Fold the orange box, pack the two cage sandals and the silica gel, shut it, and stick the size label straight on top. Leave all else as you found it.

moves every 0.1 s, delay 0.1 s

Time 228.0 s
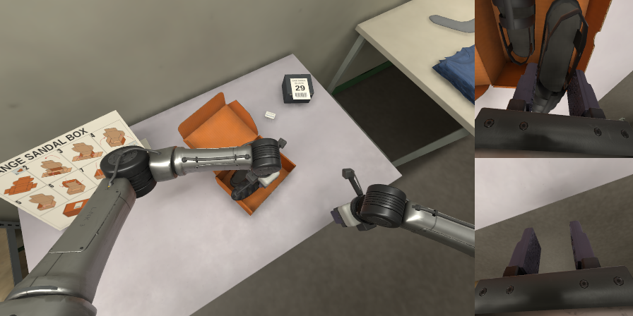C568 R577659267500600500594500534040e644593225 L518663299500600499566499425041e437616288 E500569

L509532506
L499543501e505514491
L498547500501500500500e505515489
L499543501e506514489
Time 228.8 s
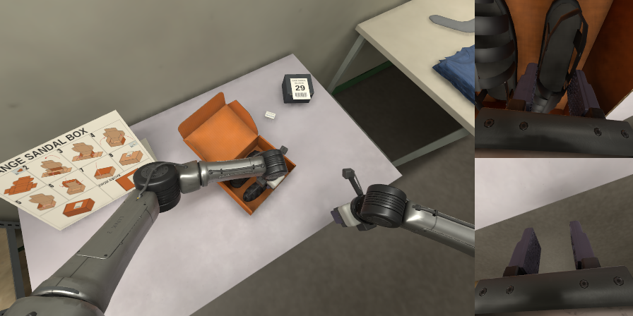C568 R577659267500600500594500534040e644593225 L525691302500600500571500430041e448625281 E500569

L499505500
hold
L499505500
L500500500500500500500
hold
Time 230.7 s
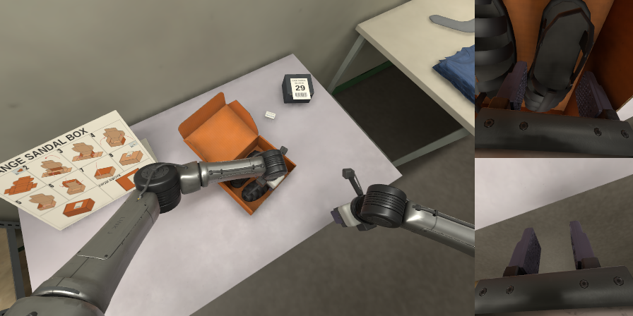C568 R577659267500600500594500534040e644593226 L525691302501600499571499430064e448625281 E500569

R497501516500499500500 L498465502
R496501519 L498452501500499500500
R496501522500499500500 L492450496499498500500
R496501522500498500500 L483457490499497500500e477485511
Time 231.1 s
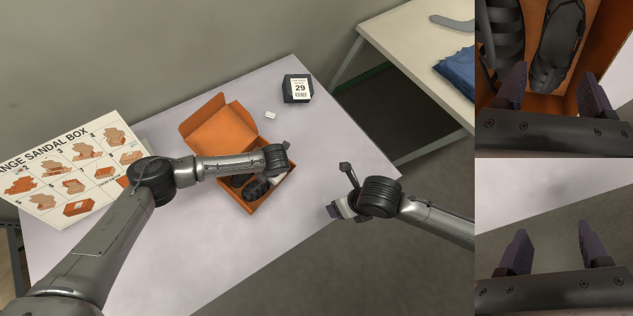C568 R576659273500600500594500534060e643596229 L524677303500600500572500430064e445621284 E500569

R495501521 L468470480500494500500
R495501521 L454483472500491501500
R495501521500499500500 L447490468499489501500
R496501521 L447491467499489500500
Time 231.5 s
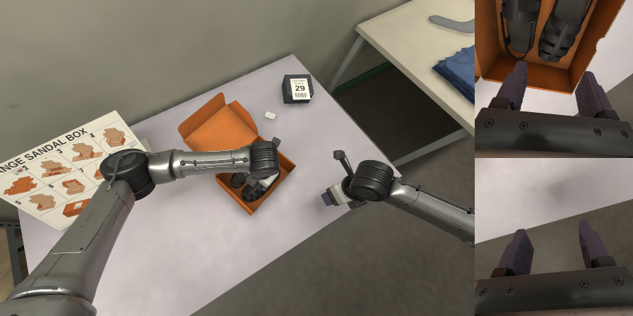C568 R574660284500600500593500536060e638602236 L509663294500600501578500438064e425618285 E500569

R496501521501499500500 L447491468499489500500
R496501521501498500500 L447491467499489501500
R496502521 L446492467499489501500
R496501522500499499500 L447492468500490500500e447494475
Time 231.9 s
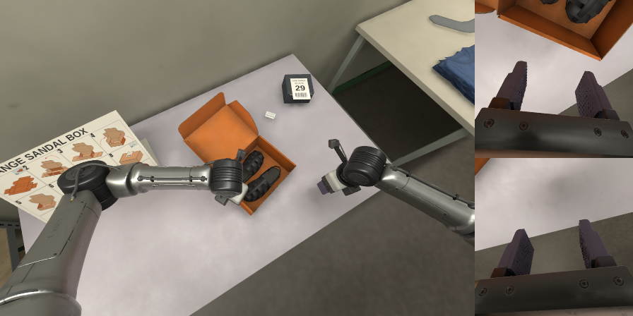C568 R572660293499600500592500538060e634606241 L486658280500600500587500452064e402619276 E500569

R495501521500499500500 L446492473500490500500
R495501521500499500500 L445492480499491501500
R496501521500499500500 L442495495499494501500
R496501522 L440498509499497500500
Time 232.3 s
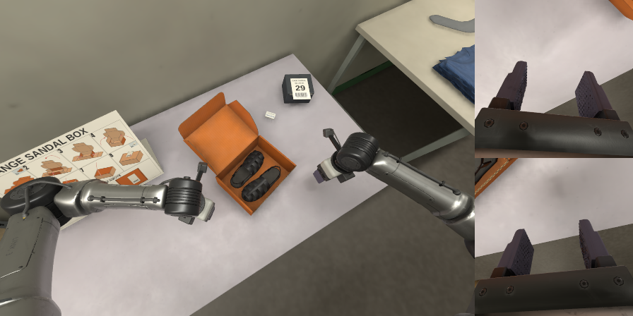C568 R571660301500600500592500539060e631608246 L466655271500600501593500463064e385615267 E500569

R496501522500499500500 L438500512
R496501521500498499500 L438500507
R496501520 L438500500
R496501520501499500500 L440500494
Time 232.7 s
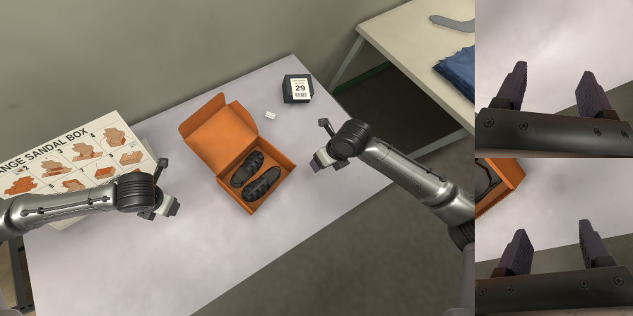C568 R569661310500600500591500541060e626610252 L440655274500600500594500465064e362601249 E500569

R496501517 L451500486
R498501512500499500500 L465500481
R500500506 L482500486
hold
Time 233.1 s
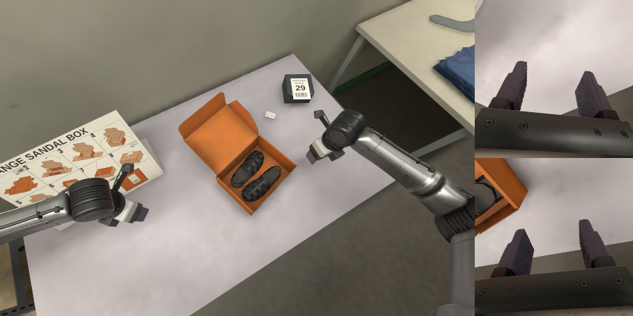C568 R568661318500600500590500543060e622611257 L418655268500600500594500465064e349585229 E500569

hold
hold
hold
B502496506
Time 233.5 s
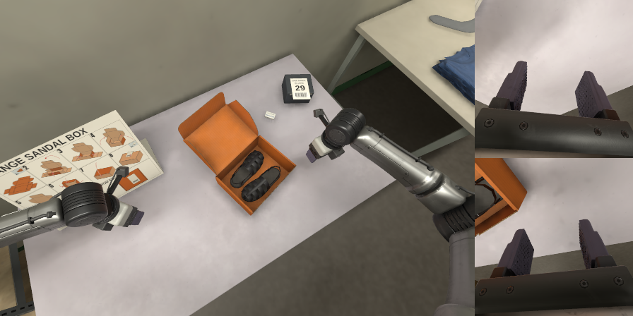C568 R568661318500600500590500543060e622611257 L418655268500600500594500465064e349585229 E500569

B506489516
B511480528
B515472539
B518464550
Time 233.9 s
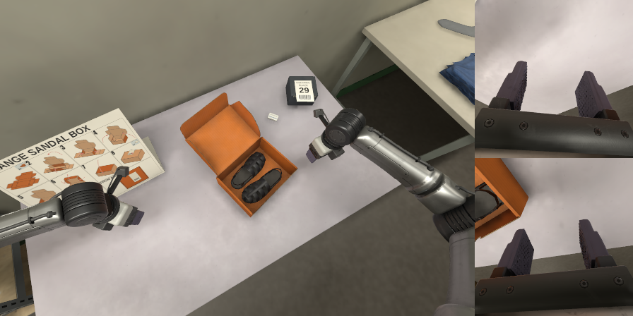C568 R567661318500600500590500543060e623611260 L417654268500600500594500465064e351585227 E500569

B521456559
B522449566
B521443572
B519439576
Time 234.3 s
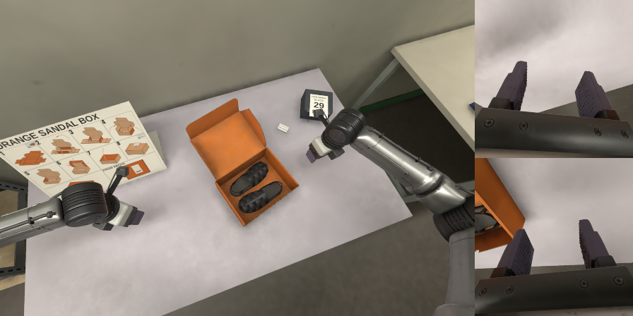C568 R567661318500600500590500543060e624611262 L418654268500600500594500465064e352585225 E500569

B516436579
B513434579
B509434578
B504436575
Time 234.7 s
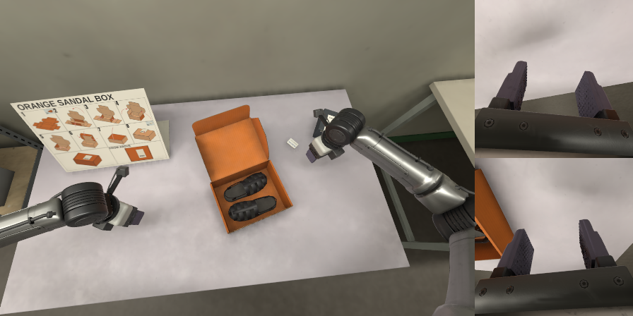C568 R567661318500600500590500543060e622611257 L418654268500600500594500465064e349585229 E500569

B501441571
B498447564
L498500501 B495454557
B495462548
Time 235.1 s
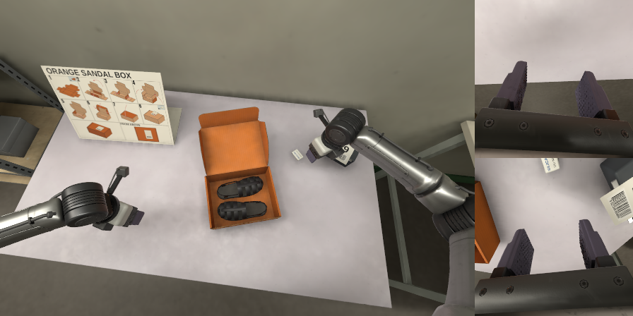C568 R568661318500600500590500543060e622611257 L418655268500600500594500465064e349585229 E500569

B495471538
B495480526
B497489514
hold
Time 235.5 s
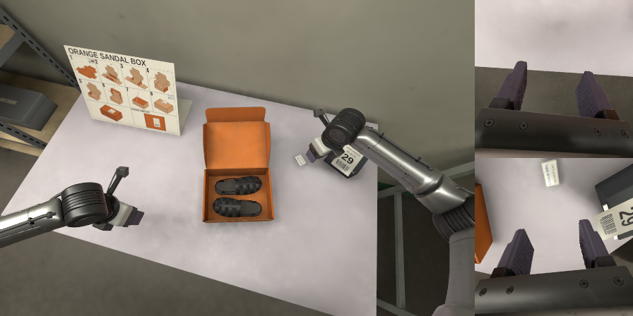C568 R568661318500600500590500543060e622611258 L418655268500600500594500465064e349585228 E500569

hold
hold
hold
L501500500
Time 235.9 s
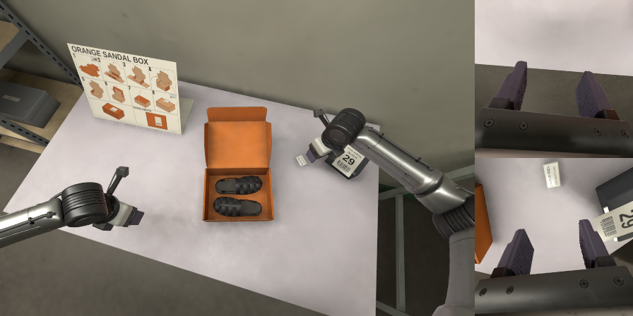C568 R567661318500600500590500543060e622611257 L417655268500600500594500465064e349585229 E500569

hold
hold
hold
R499513502
R498527506500501500500
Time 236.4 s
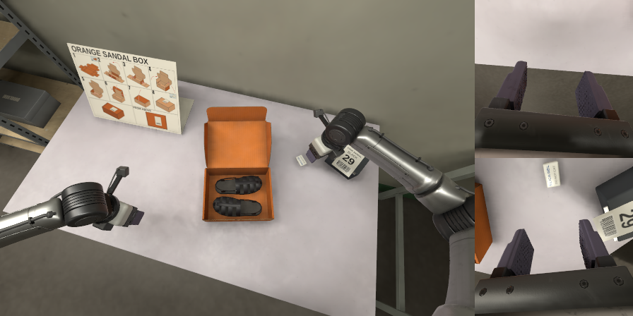C568 R568662318500600500590500543060e622612257 L418655268500600500594500465064e349585229 E500569

R496543508
R495554511500501500500
R495556511500501500500
R496552510501501500500
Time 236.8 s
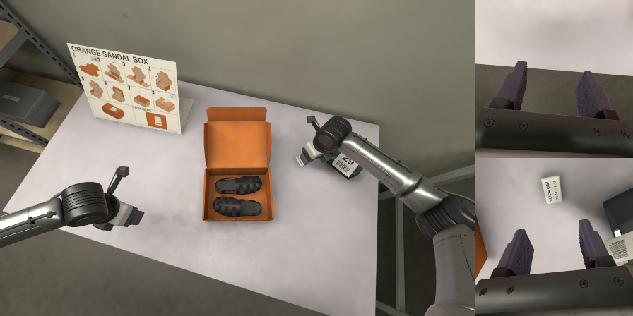C568 R566678321500600499591500542060e616618258 L418655268500600500594500465064e349585229 E500569

R497542508501501500500
R498532506501501500485
R499521503
R500513501500500500463
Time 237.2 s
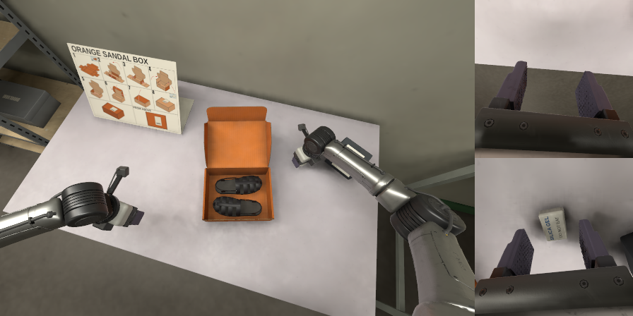C568 R565697325500600500592500540060e607625260 L418655268500600500594500465064e349585229 E500569

hold
hold
hold
hold
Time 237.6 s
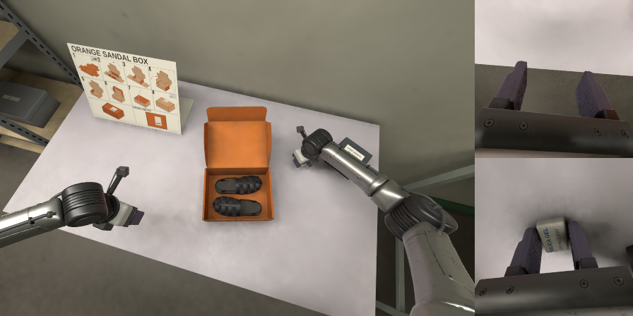C568 R565700325500600500592500540030e606627260 L418655268500600500594500465064e349585229 E500569

hold
hold
R500497500500500500493
R500493500500500500504
R500481501
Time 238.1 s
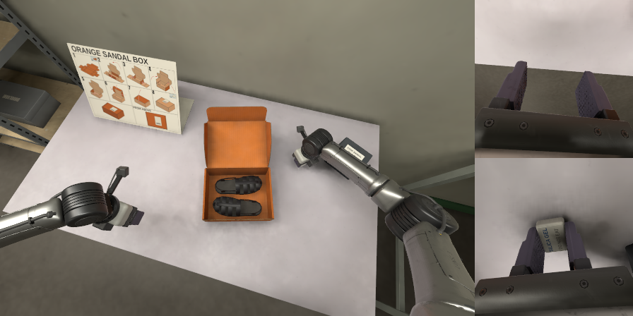C568 R565699325500600500592500540029e606626260 L418655268500600500594500465064e349585229 E500569

R500471501
R500468501
R500473500e510488503
R500484499
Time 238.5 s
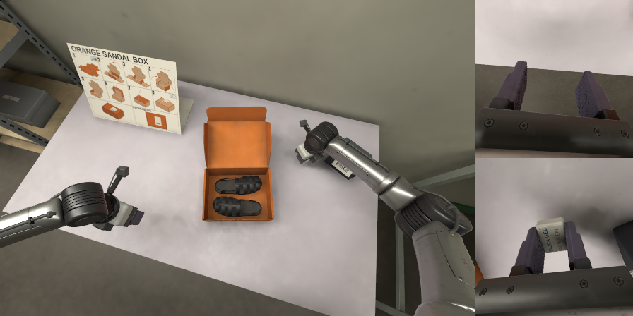C568 R565687325500600500592500540029e611622260 L418655268500600500594500465064e349585229 E500569

R500494500
hold
hold
R500488500
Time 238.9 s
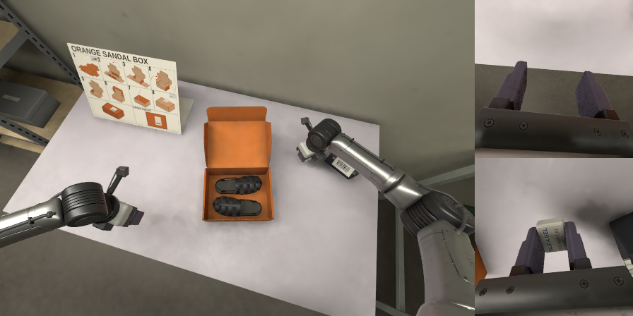C568 R565685325500600500592500540029e611621261 L418655268500600500594500465064e349585229 E500569

R500473499
R500459497
R500454492
R499464475
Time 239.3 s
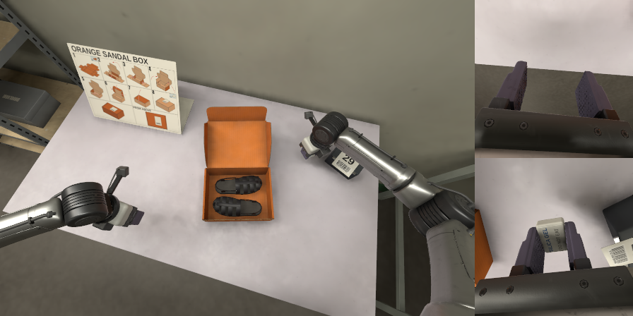C568 R564669323500600500592500540029e616616260 L418655268500600500594500465064e349585229 E500569

R498480457
R497491444
R494495442499501500500
R480497451500504500500
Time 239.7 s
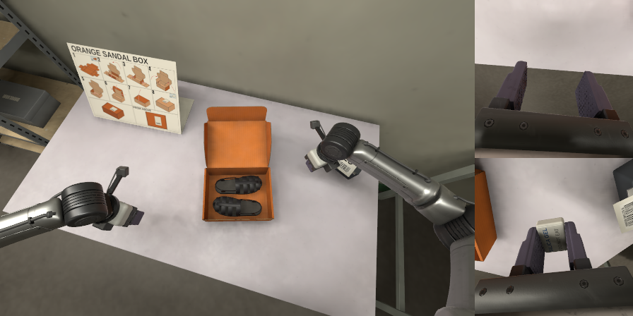C568 R563663303500600500592500540029e625613250 L418655268500600500594500465064e349585229 E500569

R465499462500507500500e492512499
R451501471499510500500
R444500478499512500500
R441500480499512500500
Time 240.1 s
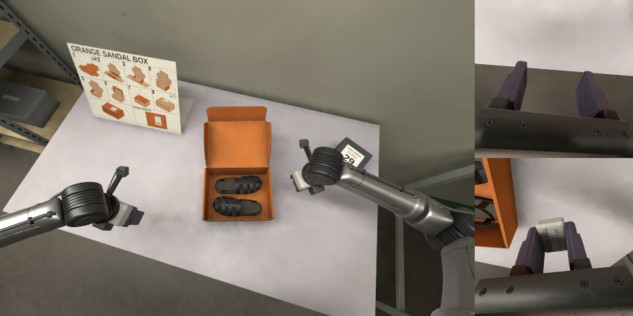C568 R548663290500600500596500529029e621618251 L418655268500600500594500465064e349585229 E500569

R442501480500512500500
R442501479500513501500e455520520
R444500480500512501500e459506528
R454503485500510500500e464504523
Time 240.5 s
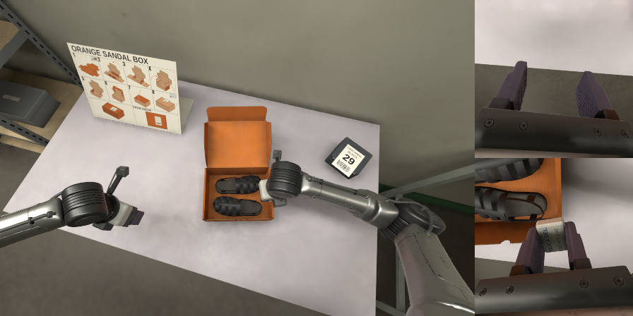C568 R522663282500600500599500511029e602630259 L418655268500600500594500465064e349585229 E500569

R466509489500508500500e472504514
R482516493e487501508
R494522497e498500501
R501532501e502505493
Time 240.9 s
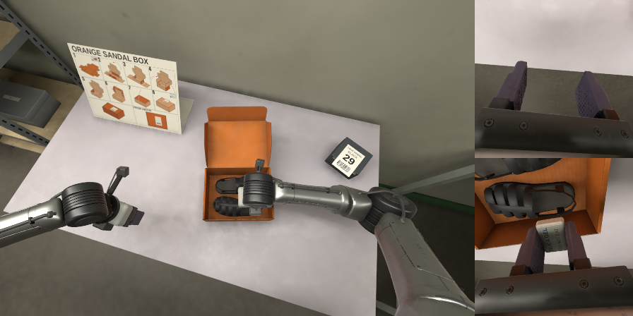C568 R510669277500600500600500502029e590632266 L418655268500600500594500465064e349585229 E500569

R501540500e501509488
R500538499e500510489
R500530500e499507492
R501520501
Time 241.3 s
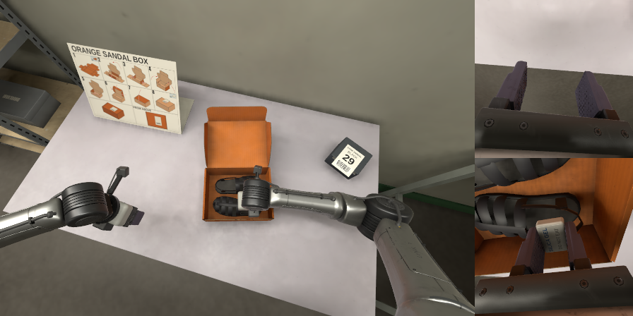C568 R510685278500600500600500502029e590635262 L418655268500600500594500465064e349585229 E500569

R501512500
R500505500
hold
hold
R500501500500501500510
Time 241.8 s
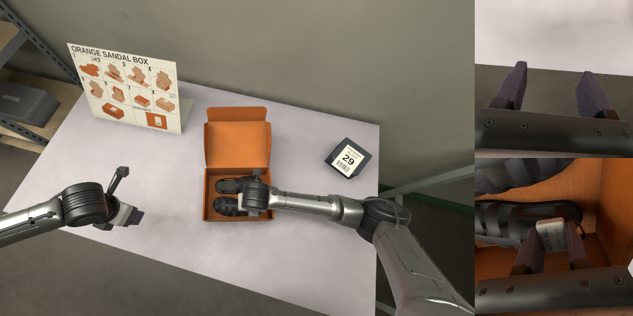C568 R510688278500600500600500502029e590636261 L418655268500600500594500465064e349585229 E500569

R500501500500500500509
hold
hold
R500500500
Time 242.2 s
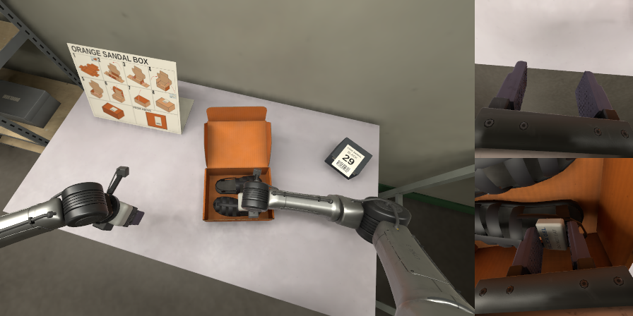C568 R510688278500600500600500502039e590636261 L418655268500600500594500465064e349585229 E500569

hold
hold
hold
R500488500
R500474500
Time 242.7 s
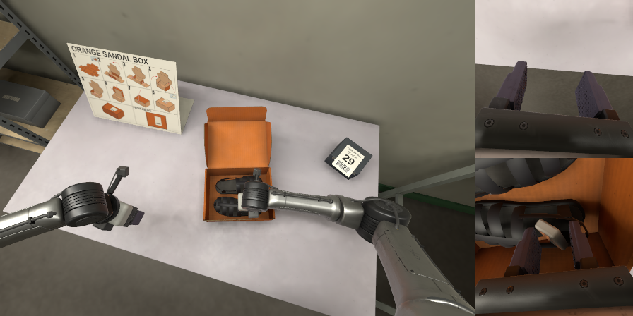C568 R510688278500600500600500502038e590636261 L418655268500600500594500465064e349585229 E500569

R500457501
R501447502500500500512
R503447510501500500500e502482519
R507454521503500500500e506472526
